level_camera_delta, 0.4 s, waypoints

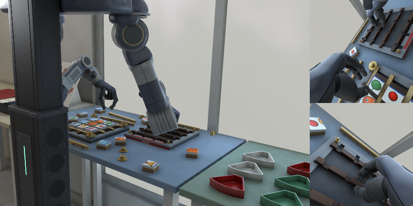R 66 460 1434, -2 100 2, 60 -1 80, 9, tips 15 35 125, 24 59 125, 6 59 125, -11 42 56, -22 42 51. L -215 370 1476, 0 100 0, -92 0 -40, 19, tips 14 -29 125, 24 -64 126, 7 -64 126, -10 -41 66, -21 -39 59. Base. Camera 491, 1 23 97, 100 -2 0

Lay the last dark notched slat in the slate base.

R502487500500500500508t500496500i500504500m500504500r500500501l501500500 L500500500500500500499t500500500i500500500m500500500r500500500l500500499 B500500500
